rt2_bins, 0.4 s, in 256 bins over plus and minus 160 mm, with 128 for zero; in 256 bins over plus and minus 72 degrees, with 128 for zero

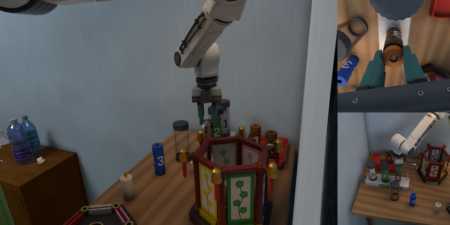R 576 423 170, 0 0 -100, 100 2 0, 32. Base. Camera 701 -395 490, -29 90 -32, 96 28 -9

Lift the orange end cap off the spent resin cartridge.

0 110 132 161 128 128 128 255 128 128 128
